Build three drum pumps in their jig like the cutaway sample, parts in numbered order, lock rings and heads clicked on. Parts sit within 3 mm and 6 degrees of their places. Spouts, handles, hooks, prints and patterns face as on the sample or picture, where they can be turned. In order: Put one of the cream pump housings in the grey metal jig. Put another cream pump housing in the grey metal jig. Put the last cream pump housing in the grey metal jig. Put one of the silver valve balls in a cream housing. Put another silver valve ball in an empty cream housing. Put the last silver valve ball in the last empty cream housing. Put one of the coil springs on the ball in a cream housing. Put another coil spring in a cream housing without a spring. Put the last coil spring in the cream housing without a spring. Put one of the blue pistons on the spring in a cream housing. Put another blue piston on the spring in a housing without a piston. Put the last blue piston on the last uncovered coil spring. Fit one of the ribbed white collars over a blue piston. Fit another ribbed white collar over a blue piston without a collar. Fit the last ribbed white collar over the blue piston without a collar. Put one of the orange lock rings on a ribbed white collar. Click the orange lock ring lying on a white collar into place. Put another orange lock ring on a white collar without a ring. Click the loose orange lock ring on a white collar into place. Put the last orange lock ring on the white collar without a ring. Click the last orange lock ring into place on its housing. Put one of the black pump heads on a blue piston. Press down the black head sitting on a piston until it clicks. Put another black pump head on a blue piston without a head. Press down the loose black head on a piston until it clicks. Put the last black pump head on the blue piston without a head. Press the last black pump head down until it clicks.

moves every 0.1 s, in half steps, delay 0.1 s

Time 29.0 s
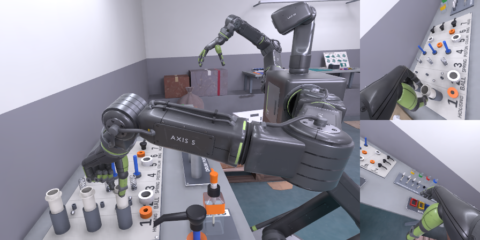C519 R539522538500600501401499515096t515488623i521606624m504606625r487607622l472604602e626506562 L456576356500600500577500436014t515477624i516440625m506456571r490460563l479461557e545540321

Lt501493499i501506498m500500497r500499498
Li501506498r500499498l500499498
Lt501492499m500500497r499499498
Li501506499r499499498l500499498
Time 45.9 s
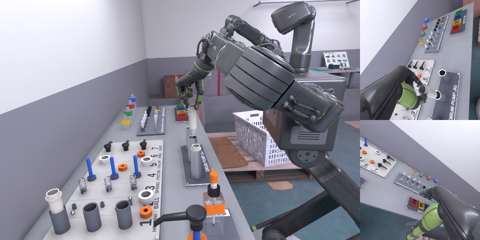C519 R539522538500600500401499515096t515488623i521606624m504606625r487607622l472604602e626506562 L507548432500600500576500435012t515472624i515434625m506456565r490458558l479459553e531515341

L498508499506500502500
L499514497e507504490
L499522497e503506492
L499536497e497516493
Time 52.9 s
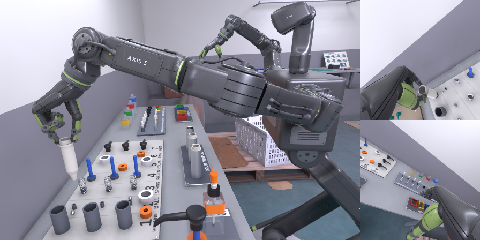C519 R539522538500600500401500515096t515488623i521606624m504606625r487607622l472604602e626506562 L432544369499600500600501506013t515473624i515435625m507455564r490458558l478459552e526520346

L566472581501512498500e522482478
L565476582501512498500e520480485
L566482581501514498500e514484490
L568484582501514498500
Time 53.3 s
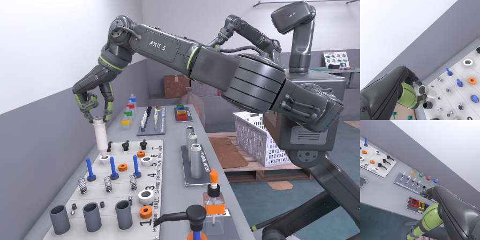C519 R539522538500600500401500515096t515488623i521606624m504606625r487607622l472604602e626506562 L447540386500600500600500496013t515473625i515435625m507455564r490458558l478459552e530516342

L569486580501512498500
L568488582500512500500
L568490582500514500500
L568492582501514498500e500480514
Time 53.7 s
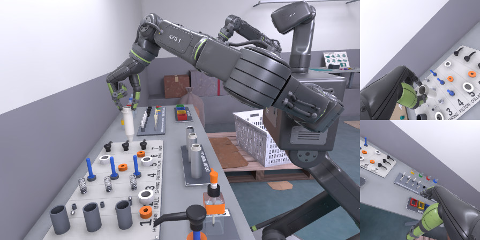C519 R539522538500600500401500515096t515488623i521606624m504606625r487607622l472604602e626506562 L462537404499600499599501487013t515473625i515435625m507455564r490458558l478459552e530514343

L567492583501514498500e499476519
L568494582501512498500
L568498582501512498500
L566500581500514500500
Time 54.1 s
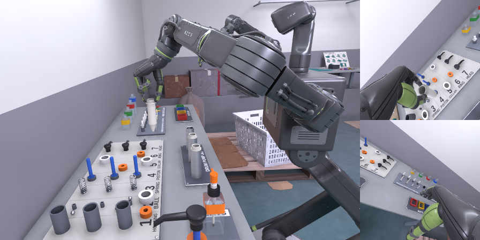C519 R539522538500600500401500515096t515488623i521606624m504606625r487607622l472604602e626506562 L477537422500600500597500477013t515473625i515435625m507455564r490458558l478459552e529509348

L568504582500514500500e492478538
L567506579501512498500e492476540
L567510579501512498500e489478545
L566512581502512501500
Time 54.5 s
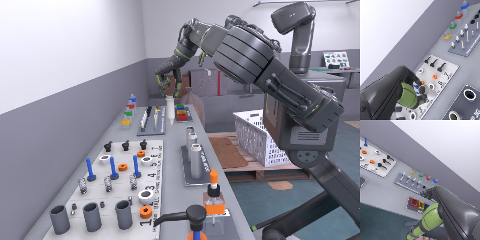C519 R539522538500600500401500515096t515488623i521606624m504606625r487607622l472604602e626506562 L492538440500600499595500468013t515473625i515435625m507455564r490458558l478459552e527504357

L566520578502512501500
L560528572500512500500
L545534552501510498500
L528536531501506498500
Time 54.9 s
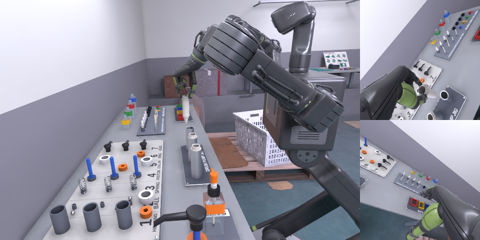C519 R539522538500600500401499515096t515488623i521606624m504606625r487607622l472604602e626506562 L505545456500600499592500460013t515473625i515435625m507455564r490458558l478459552e524502368

L512522511
L503506499
hold
hold
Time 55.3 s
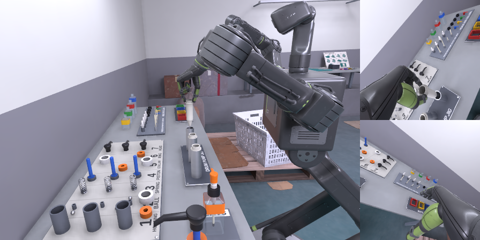C519 R539522538500600500401499515096t515488623i521606624m504606625r487607622l472604602e626506562 L506548457500600500591500459013t515473625i515435625m507455564r490458558l478459552e523503370

hold
hold
L499498497
hold
hold
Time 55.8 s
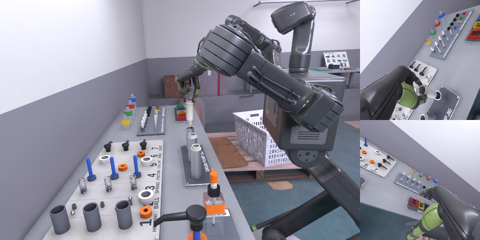C519 R539522538500600500401499515096t515488623i521606624m504606625r487607622l472604602e626506562 L506548457500600500591500459013t515473625i515435625m507455564r490458558l478459552e523503370

hold
L499504497
L500510500
L501518498e499502502
L501528498e497506501
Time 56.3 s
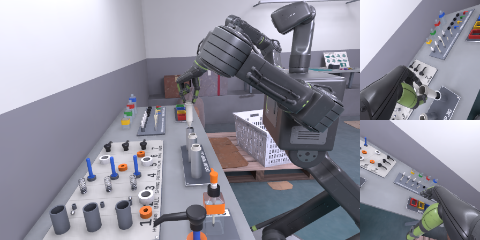C519 R539522538500600500401499515096t515488623i521606624m504606625r487607622l472604602e626506562 L506550458500600500591500459013t515473625i515435625m507455564r490458558l478459552e523504370

L501548498e490516501
L501568498e483526503
L502578497e481532504
L501578498e481534504
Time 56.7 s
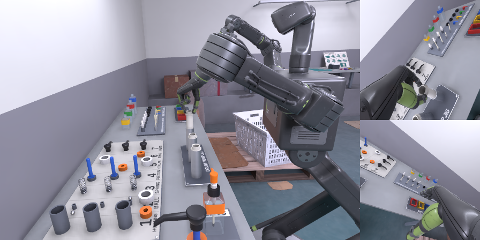C519 R539522538500600500401499515096t515488623i521606624m504606625r487607622l472604602e626506562 L506564458500600500591499459013t515473625i515435625m507455564r490458558l478459552e520509370

L499562497502500501500e486528507
L501544498
L502522497
hold
